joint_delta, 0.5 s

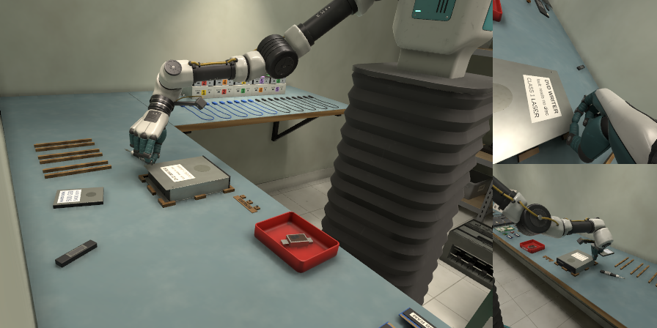R joints 32 30 48 67 -59 -70, 553 -417 843, 16 6 -98, 80 58 17, 0, tips 18 39 106, 20 53 108, 6 44 68, -9 40 60, -20 38 54. Torso joints 456. Base. Camera 982 329 1226, -67 -63 -40, -71 69 9

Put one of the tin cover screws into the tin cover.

R507499489500501493500t500503499i500498498m500500501r500501501l501500500 B500500500
